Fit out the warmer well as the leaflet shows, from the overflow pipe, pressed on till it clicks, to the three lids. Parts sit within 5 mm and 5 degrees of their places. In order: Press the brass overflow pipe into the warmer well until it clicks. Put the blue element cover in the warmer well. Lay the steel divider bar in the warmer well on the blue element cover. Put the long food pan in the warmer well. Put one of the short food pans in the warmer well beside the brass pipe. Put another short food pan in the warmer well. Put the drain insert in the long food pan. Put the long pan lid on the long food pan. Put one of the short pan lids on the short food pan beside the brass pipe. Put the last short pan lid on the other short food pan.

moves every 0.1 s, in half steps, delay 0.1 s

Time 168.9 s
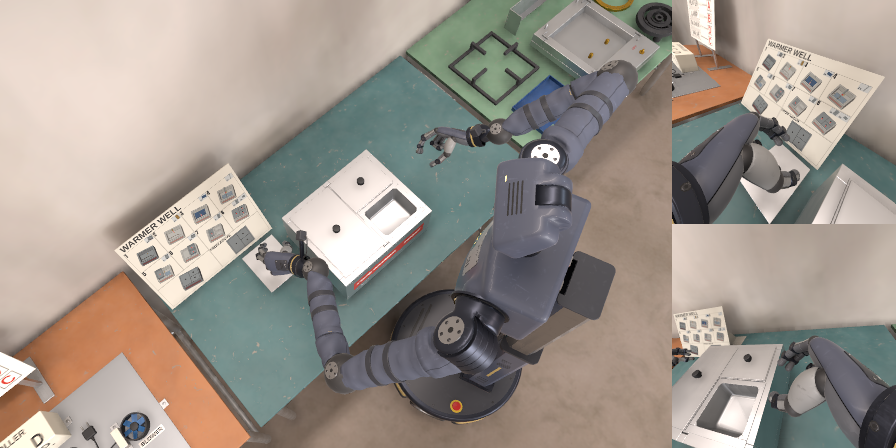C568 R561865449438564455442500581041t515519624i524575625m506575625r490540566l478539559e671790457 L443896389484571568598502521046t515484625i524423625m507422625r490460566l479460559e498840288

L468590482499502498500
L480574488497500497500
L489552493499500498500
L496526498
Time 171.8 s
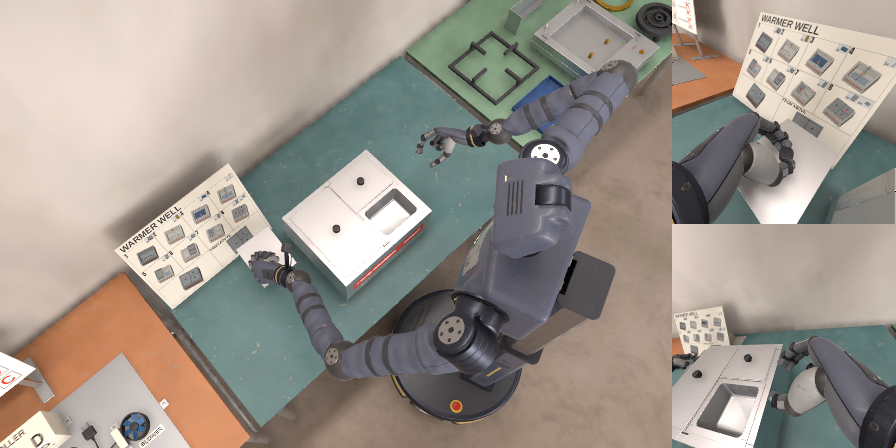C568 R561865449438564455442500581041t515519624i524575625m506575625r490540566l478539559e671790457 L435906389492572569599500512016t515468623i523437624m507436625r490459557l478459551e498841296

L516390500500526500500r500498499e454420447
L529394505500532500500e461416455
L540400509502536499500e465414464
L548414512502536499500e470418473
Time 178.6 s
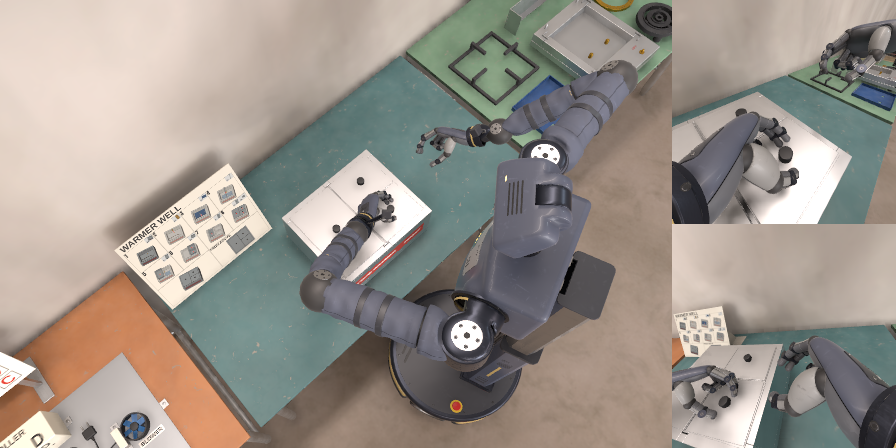C568 R561865449438564455442500581041t515519624i524575625m506575625r490540566l478539559e671790457 L533887416562577516523502403041t515482624i524425625m506425625r490460566l479461559e487800328

L500496500t500505500i500495500m500494500e506476521
L500480500t500513501i500487501m500485500e504464517
L497462497t500513501i500487501e496462498
L485460481500496500500t500509500m500492500e481478461
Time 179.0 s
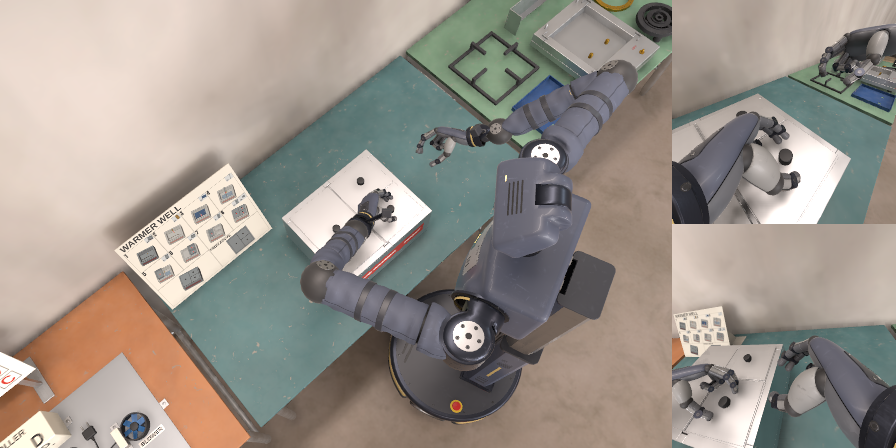C568 R561865449438564455442500581041t515519624i524575625m506575625r490540566l478539559e671791457 L533883416562577515522501403064t515492625i524414626m506413625r490460566l479461559e487793331

L470466465500490500500e469514417
L462470453500488500500e469564373
L448472436498484501500i500499499e476566352
L437472419497482503500e488536361
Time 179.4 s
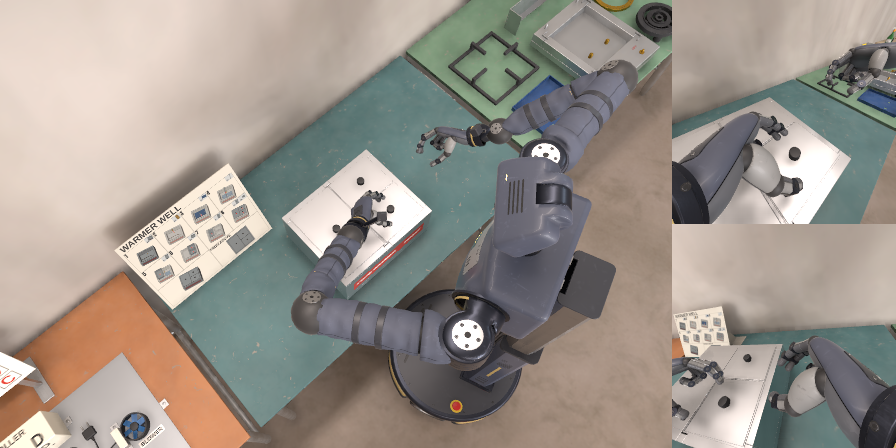C568 R561865449438564455441500581041t515519624i524575625m506575625r490540566l478539559e671790457 L525876407560577520531501405070t515496624i524411626m506411625r490460566l479461559e481802307

L435474413500480503500e496502377
L441478414498480501500e502484388
L441482414498480501500e510480394
L440484412497482503500e515472401
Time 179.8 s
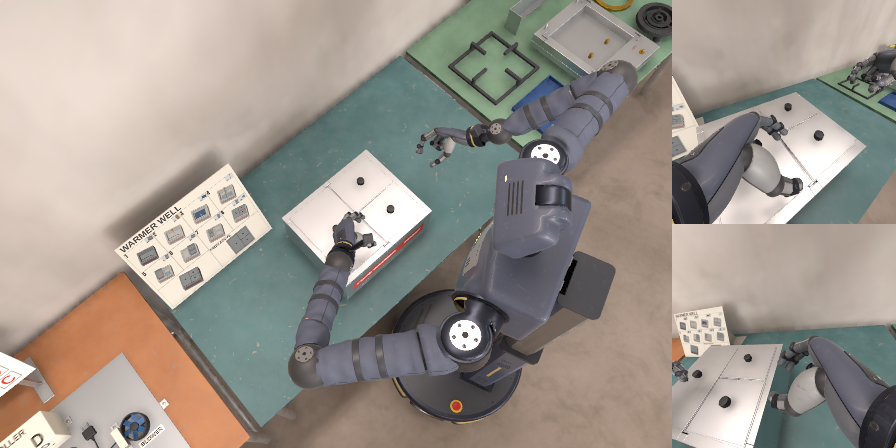C568 R561865449438564455441500581041t515519624i524575625m506575625r490540566l478539559e671790457 L511871388554579529545501411070t515496624i524410625m506411625r490460566l479461559e482801281

L438486411497482503500e520468407
L440486410498480501500e525462413
L440488410498480501500e530462416
L441488411498480501500e541480413
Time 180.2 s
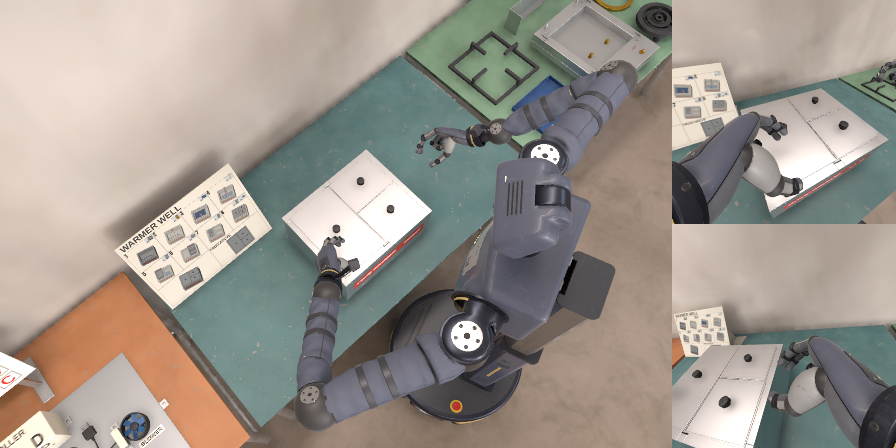C568 R561865449438564455441500581041t515519624i524575625m506575625r490540566l478539559e671790457 L497869369548580535558501419070t515496624i524410625m506411625r490460566l479461559e488794261

L441488411497482503500e551498410
L440490410496482501500
L441490411498482501500
L445490416498482501500
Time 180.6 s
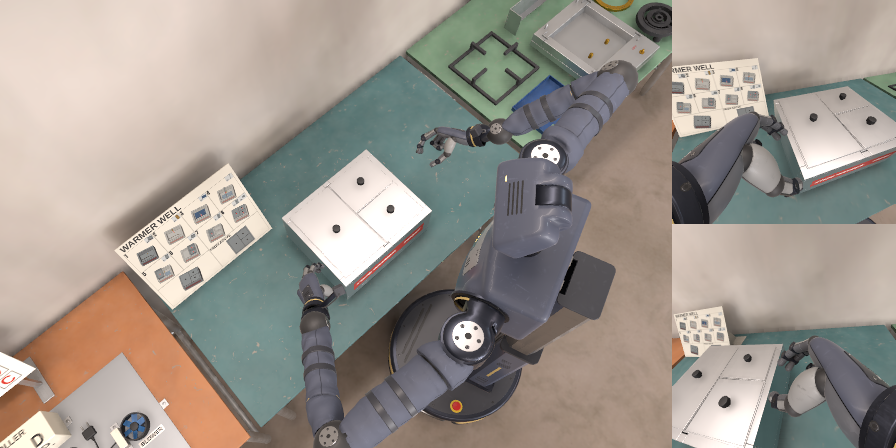C568 R561865449438564455441500581041t515519624i524575625m506575625r490540566l478539559e671791457 L486866352543581539568500426070t515496624i524410625m506411625r490460566l479461559e496793247

L458494436498486501500
L472496459498492501500
L484498480498496501500
L494500492
